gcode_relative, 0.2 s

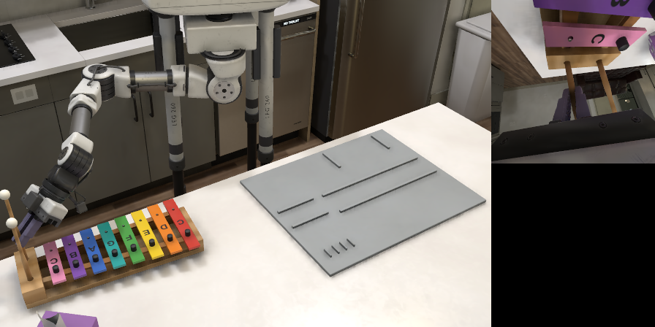R 709 -539 123, 46 -63 -62, 81 59 0, 10. Base. Camera 1741 -162 1041, -80 12 -59, 15 99 0

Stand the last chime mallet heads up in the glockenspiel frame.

G91 G1 X-0.1 Y-0.3 Z-5.2 A0.0 B0.0 C0.0 S0.1
